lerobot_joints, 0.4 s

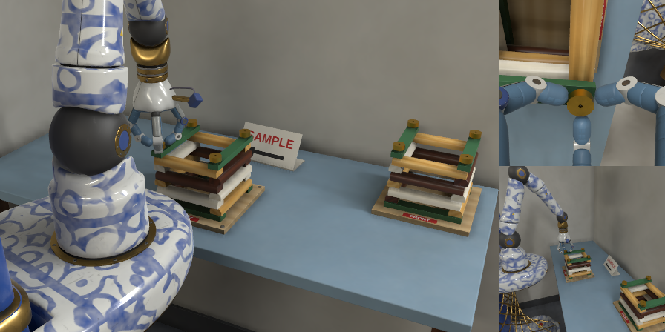R joints -22 13 10 131 -4 36 -132, 343 172 949, 0 0 -100, -97 23 0, 29, tips 0 -23 132, 19 11 132, -20 11 132. Torso joints 563. Base. Camera -395 -641 1463, 70 55 -46, 61 -79 0
{"j1.pos": -21.7, "j2.pos": 13.5, "j3.pos": 10.4, "j4.pos": 131.1, "j5.pos": -4.2, "j6.pos": 35.6, "j7.pos": -131.7, "grip.pos": 21, "thumb_x.pos": 0.0, "thumb_y.pos": -23.0, "thumb_z.pos": 132.2, "index_x.pos": 19.3, "index_y.pos": 11.1, "index_z.pos": 132.0, "middle_x.pos": -19.6, "middle_y.pos": 11.3, "middle_z.pos": 132.3, "t1.pos": 562.7, "forward.pos": 0.0, "left.pos": 0.0, "turn_left.pos": 0.0}

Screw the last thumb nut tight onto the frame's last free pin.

{"j1.pos": -15.7, "j2.pos": 14.0, "j3.pos": 17.0, "j4.pos": 131.3, "j5.pos": -7.1, "j6.pos": 35.6, "j7.pos": -161.5, "grip.pos": 12, "thumb_x.pos": 0.0, "thumb_y.pos": -16.4, "thumb_z.pos": 132.2, "index_x.pos": 13.7, "index_y.pos": 8.3, "index_z.pos": 132.0, "middle_x.pos": -14.1, "middle_y.pos": 8.5, "middle_z.pos": 132.4, "t1.pos": 562.7, "forward.pos": 0.0, "left.pos": -0.2, "turn_left.pos": 0.0}
